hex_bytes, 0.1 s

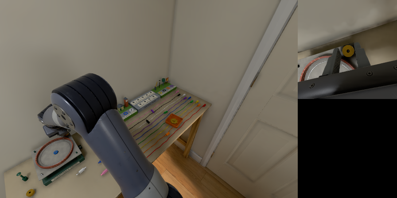R -434 555 433, -32 88 35, 75 1 67, 31. Base. Camera 1428, 0 62 79, 100 0 0

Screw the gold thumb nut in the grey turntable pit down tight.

7FB80480A8C87FD692B70800800800
